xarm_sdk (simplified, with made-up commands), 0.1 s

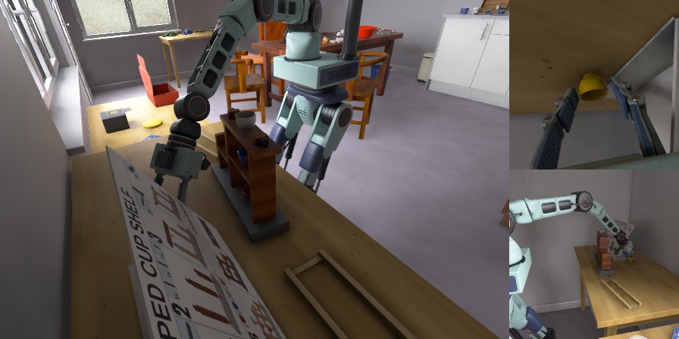R 770 391 33, 56 37 -74, -55 84 0, 56. Base. Camera 812 893 459, -43 -73 -54, -84 54 -5
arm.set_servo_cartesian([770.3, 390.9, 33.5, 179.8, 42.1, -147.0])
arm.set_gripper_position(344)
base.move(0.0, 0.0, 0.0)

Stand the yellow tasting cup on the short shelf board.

arm.set_servo_cartesian([770.4, 390.6, 33.5, 179.9, 42.1, -147.0])
arm.set_gripper_position(229)
base.move(0.0, 0.1, 0.0)
